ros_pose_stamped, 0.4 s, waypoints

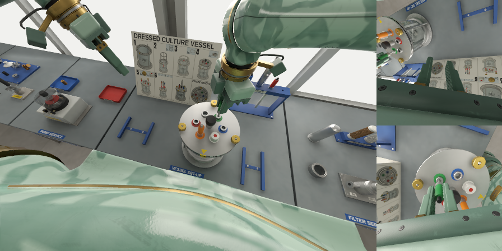R 365 -24 1081, 0 -1 -100, -89 -46 1, 16. L 373 280 1145, 0 -42 -91, 50 79 -36, 26. Base. Head 15 62. Camera 118 16 1385, 46 12 -88, 25 -97 0
right_pose: {position: {x: 0.3652, y: -0.0237, z: 1.0815}, orientation: {x: 0.854, y: -0.520, z: 0.000, w: 0.003}}
right_gripper: {position: 0.0160}
left_pose: {position: {x: 0.3733, y: 0.2803, z: 1.1447}, orientation: {x: 0.254, y: 0.943, z: -0.205, w: 0.054}}
left_gripper: {position: 0.0261}
base: {forward: 0.0000, left: 0.0000, turn_left: 0.000}
head: {pan: 0.255, tilt: 1.075}

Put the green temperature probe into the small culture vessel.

right_pose: {position: {x: 0.3652, y: -0.0229, z: 1.0561}, orientation: {x: 0.854, y: -0.520, z: 0.000, w: 0.003}}
right_gripper: {position: 0.0001}
left_pose: {position: {x: 0.3737, y: 0.2805, z: 1.1444}, orientation: {x: 0.254, y: 0.943, z: -0.206, w: 0.054}}
base: {forward: 0.0000, left: -0.0001, turn_left: 0.000}
head: {pan: 0.254, tilt: 1.074}
